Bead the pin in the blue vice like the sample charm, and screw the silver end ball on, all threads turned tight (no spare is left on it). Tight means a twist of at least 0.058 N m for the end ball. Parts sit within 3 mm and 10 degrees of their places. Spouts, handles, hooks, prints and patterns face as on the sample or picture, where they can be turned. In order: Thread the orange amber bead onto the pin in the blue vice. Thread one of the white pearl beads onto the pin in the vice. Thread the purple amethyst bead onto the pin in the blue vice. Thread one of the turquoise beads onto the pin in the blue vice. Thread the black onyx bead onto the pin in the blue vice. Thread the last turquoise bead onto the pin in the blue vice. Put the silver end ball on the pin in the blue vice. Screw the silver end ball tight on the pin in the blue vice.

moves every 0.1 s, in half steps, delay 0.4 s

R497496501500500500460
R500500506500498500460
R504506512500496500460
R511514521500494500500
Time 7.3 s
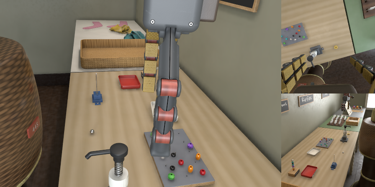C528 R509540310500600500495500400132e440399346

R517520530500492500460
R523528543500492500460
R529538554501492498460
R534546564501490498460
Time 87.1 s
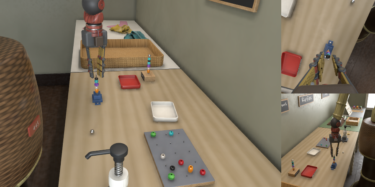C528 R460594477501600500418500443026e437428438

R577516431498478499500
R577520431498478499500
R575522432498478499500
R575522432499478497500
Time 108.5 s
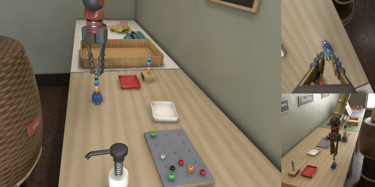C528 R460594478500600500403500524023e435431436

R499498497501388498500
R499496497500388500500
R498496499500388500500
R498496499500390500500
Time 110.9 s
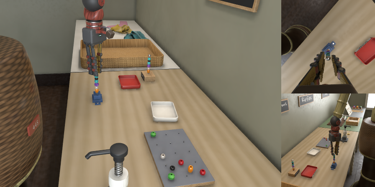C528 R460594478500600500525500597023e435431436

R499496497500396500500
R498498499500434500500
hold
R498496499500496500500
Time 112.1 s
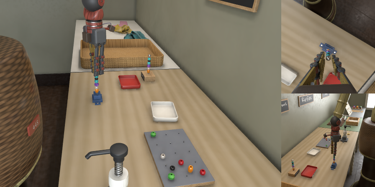C528 R460594478500600500431500573018e435431436

R497496497500508500500
R497496497500544500500
R497496497500584500500
R499496497500606500500
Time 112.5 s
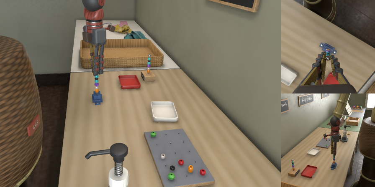C528 R460594478500600500431500573015e435431436

R498496499502610501500
R498496499502610501500
R498496499500610500500
R498496499500610500500
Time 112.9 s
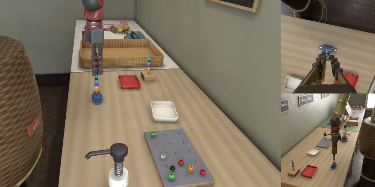C528 R460594478500600500476500597015e435431436

R498496499502610501500
R499496497503610499500
R499496497501610498500
R499496497500610500500
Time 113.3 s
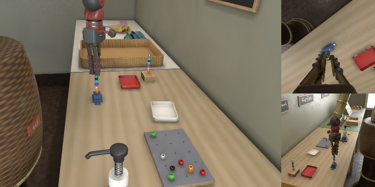C528 R460594478500600499553501585015e435431436

R498496499500610500500
R499496497501610498500
R499496497501610498500
R499496497503610499500
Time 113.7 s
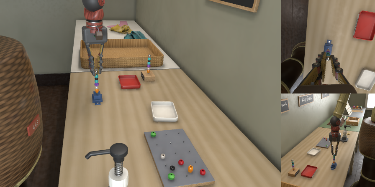C528 R460594478500600500599501510015e435431436

R499496497500610500500
R497496497500610500500
R496496499500610500500
R496496499500610500500
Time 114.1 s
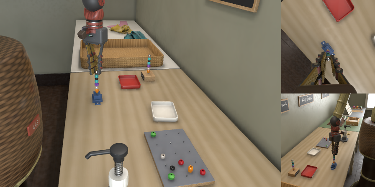C528 R460594478500600500576500435015e435431436

R498496499502610501500
R499496497503610499500
R499496497501610498500
R499496497500610500500
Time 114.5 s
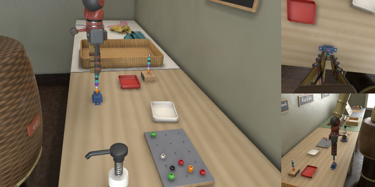C528 R460594478500600499516499401015e435431436

R498496499500610500500
R496496499503610499500
R496496499501610498500
R499496497500610500500
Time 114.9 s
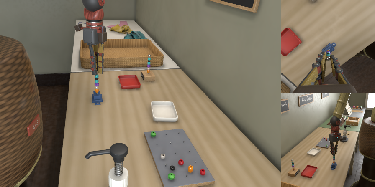C528 R460594478500600500433499426015e435431436

R499496497500604500510
R499498497500574500509
R496498499501540498500
hold
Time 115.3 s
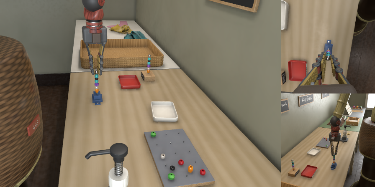C528 R460594478500600500401500487015e435431436

hold
R499496497500500500500
hold
hold
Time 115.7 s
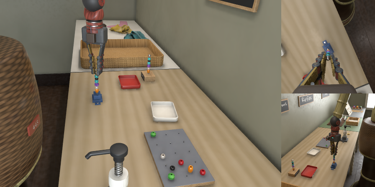C528 R460594478500600500403500524021e435431436

hold
R497496497500454500500
R497496497500408500500
R498496499500390500500
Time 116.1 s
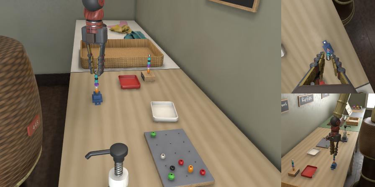C528 R460594478500600500403500524024e435431436

R498498499500390500500
R499498497500388500500
R497496497500388500500
R497496497500388500500
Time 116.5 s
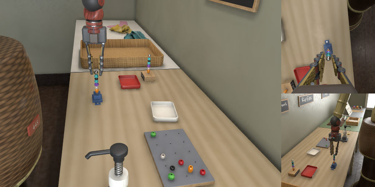C528 R460594478500600500404500472024e435431436

R498496499500390500500
R498496499500390500500
R498496499500388500500
R497498497500388500500
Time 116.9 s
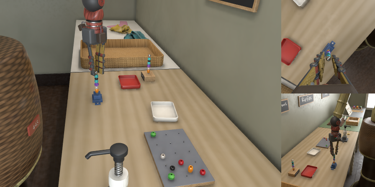C528 R460594478500600500455500411024e435431436

R499498497500388500500
R499496497500388500500
R499496497501388498500
R499496497501390498500
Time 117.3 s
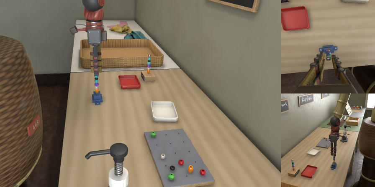C528 R460594478500600500534500406024e435431436

R497496497500390500500
R498496499498388499500
R498498499498388499500
R498496499500388500500
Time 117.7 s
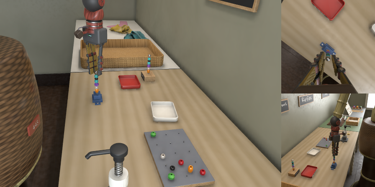C528 R460594478500600500595500469024e435431436

R497496497500388500500
R497496497501390498500
R497496497501390498500
R498496499500388500500
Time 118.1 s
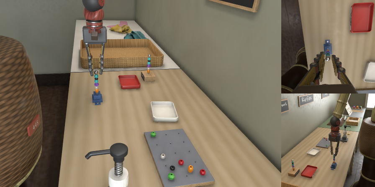C528 R460594478500600500587500548024e435431436

R498496499500388500500
R498498499500388500500
R499496497500388500500
R499496497500388500500
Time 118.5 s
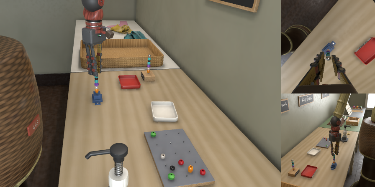C528 R460594478500600500525500597024e435431436

R498496499500396500500
R498496499500434500500
hold
hold
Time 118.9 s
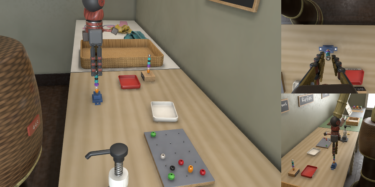C528 R460594478500600500455500589024e435431436

R497496497501500498476
hold
hold
hold
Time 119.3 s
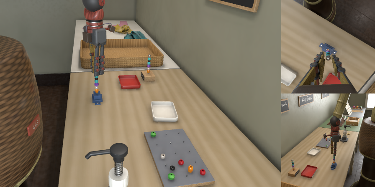C528 R460594478500600500431500573024e435431436

hold
hold
hold
hold
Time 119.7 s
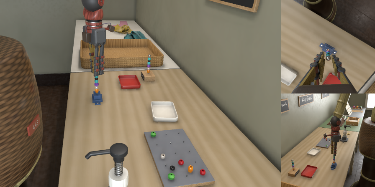C528 R460594478500600500431500573022e435431436

R499496497500508500500
R499496497500546500500
R499496497500586500500
R498496499500606500500
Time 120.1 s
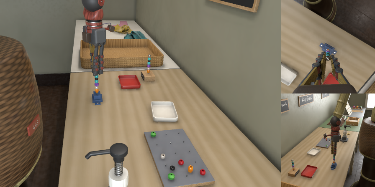C528 R460594478500600500432500573014e435431436

R498496499500608500500
R498496499502610501500
R497496497503610499500
R497496497500610500500
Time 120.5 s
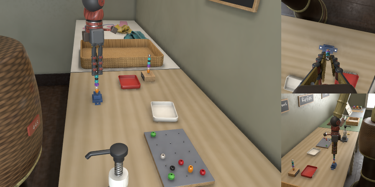C528 R460594478500600500486500599014e435431436

R499496497500610500500
R498496499500610500500
R498496499500610500500
R498496499500610500500
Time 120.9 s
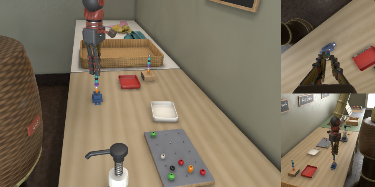C528 R460594478500600500561500579014e435431436

R499496497502610501500
R497496497503610499500
R497496497500610500500
R498496499500610500500
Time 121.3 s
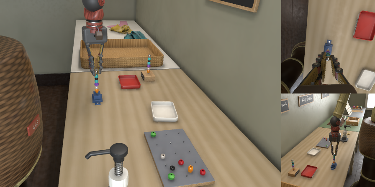C528 R460594478500600499599500510014e435431436

R498496499502610501500
R499496497502610501500
R497496497502610501500
R496496499500610500500
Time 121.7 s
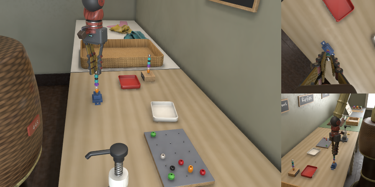C528 R460594478500600499576500436014e435431436

R496496499500610500500
R498496499502610501500
R499496497502610501500
R499496497503610499500
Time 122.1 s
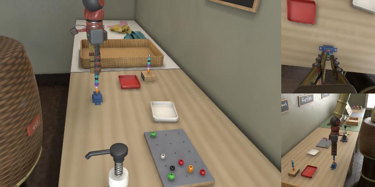C528 R460594478500600500517500401014e435431436

R498496499501612498500
R498496499501610498500
R498496499500610500500
R499496497503610499500
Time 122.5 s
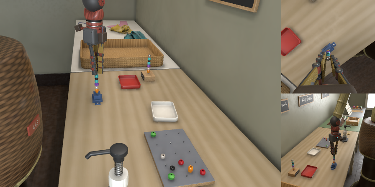C528 R460594478500600500440500420014e435431436

R499496497503604499510
R499496497501574498509
R498498499501538498500
R498498499501514498500
